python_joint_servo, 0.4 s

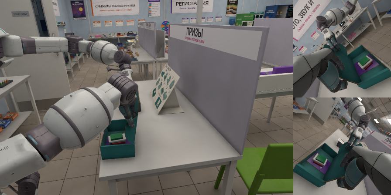R joints 73 46 -50 98 92 -66 -52, 728 -141 986, 19 11 -98, 7 99 13, 40, tips 19 26 153, 30 87 154, 6 87 154. L joints 104 46 -94 94 116 -45 -60, 744 88 986, 18 -13 -98, 1 99 -13, 37, tips 20 -28 153, 30 -84 154, 6 -85 154. Torso joints 494. Base. Camera 690 -870 1400, 14 91 -39, 99 -17 -3
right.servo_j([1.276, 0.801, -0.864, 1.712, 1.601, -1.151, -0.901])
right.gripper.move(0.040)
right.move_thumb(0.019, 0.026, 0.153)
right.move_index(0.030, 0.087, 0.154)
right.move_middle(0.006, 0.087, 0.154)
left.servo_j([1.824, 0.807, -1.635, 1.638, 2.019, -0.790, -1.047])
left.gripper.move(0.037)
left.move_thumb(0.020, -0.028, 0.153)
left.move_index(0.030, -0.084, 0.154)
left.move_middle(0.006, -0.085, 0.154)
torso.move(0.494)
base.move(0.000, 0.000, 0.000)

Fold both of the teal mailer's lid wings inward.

right.servo_j([1.219, 0.828, -0.864, 1.867, 1.358, -0.981, -0.486])
right.gripper.move(0.031)
right.move_thumb(0.022, 0.032, 0.153)
right.move_index(0.030, 0.084, 0.154)
right.move_middle(0.006, 0.085, 0.154)
left.servo_j([1.894, 0.836, -1.749, 1.790, 1.744, -0.542, -0.542])
left.gripper.move(0.033)
left.move_thumb(0.022, -0.030, 0.152)
left.move_middle(0.006, -0.084, 0.154)
